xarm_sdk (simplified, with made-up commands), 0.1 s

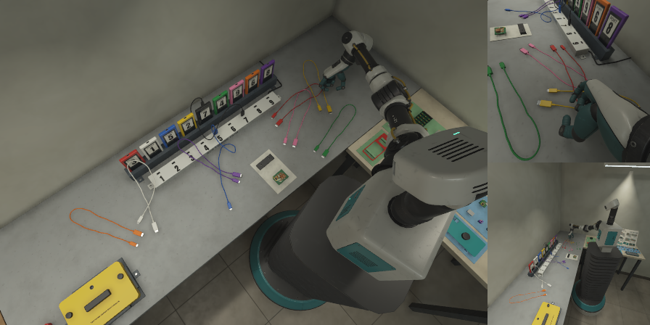R 324 -570 51, -40 26 -88, 81 55 -21, 16, tips 17 25 106, 17 69 107, 6 43 74, -10 40 66, -22 39 60. Base. Camera 183 302 1143, 22 -31 -93, -81 -59 1
arm.set_servo_cartesian([324.4, -570.3, 50.7, -166.8, -25.4, 118.2])
arm.set_gripper_position(145)
arm.move_thumb(16.8, 25.0, 106.2)
arm.move_index(17.4, 69.3, 107.3)
arm.move_middle(6.2, 43.3, 73.9)
arm.move_ring(-9.7, 40.0, 66.1)
arm.move_little(-21.5, 39.2, 59.8)
base.move(0.0, 0.0, 0.0)

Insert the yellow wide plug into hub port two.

arm.set_servo_cartesian([318.2, -544.7, 34.5, -177.0, -30.6, 120.5])
arm.set_gripper_position(144)
arm.move_thumb(16.9, 25.2, 106.2)
arm.move_index(17.4, 69.5, 107.1)
arm.move_middle(6.7, 43.2, 73.8)
arm.move_ring(-9.8, 40.1, 65.5)
arm.move_little(-21.3, 39.3, 59.9)
base.move(-0.1, 0.0, 0.0)
